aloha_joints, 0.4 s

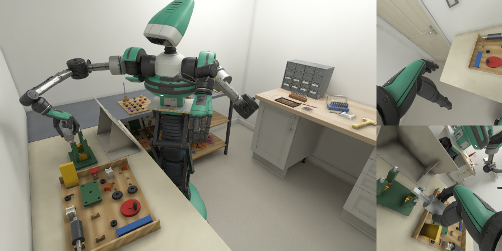R joints 86 73 -94 76 125 -98 -134, 402 -413 1087, 15 13 -98, -68 74 -1, 35, tips 14 22 124, 23 72 125, 6 72 125, -10 43 55, -22 42 51. L joints 52 45 -27 114 48 -102 36, 498 227 1233, -1 0 -100, -100 0 1, 96, tips 15 12 123, 21 -106 124, 4 -106 125, -13 -107 122, -28 -104 102. Torso joints 415. Base. Camera 1167 324 1631, -86 -16 -48, -19 98 2
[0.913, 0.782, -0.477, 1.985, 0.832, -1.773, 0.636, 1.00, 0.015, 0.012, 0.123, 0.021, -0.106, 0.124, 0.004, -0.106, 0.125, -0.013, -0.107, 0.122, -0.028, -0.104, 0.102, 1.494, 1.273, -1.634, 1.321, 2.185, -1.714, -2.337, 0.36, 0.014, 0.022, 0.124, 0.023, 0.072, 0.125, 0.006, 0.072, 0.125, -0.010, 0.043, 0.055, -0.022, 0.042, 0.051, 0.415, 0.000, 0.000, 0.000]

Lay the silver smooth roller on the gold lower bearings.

[0.910, 0.785, -0.474, 1.981, 0.834, -1.768, 0.632, 1.00, 0.015, 0.012, 0.123, 0.021, -0.106, 0.124, 0.004, -0.106, 0.125, -0.013, -0.107, 0.122, -0.028, -0.104, 0.102, 1.412, 1.527, -1.642, 1.552, 2.099, -1.683, -2.491, 0.21, 0.018, 0.063, 0.107, 0.021, 0.049, 0.118, 0.005, 0.051, 0.116, -0.010, 0.044, 0.055, -0.021, 0.042, 0.051, 0.415, 0.000, 0.000, 0.000]
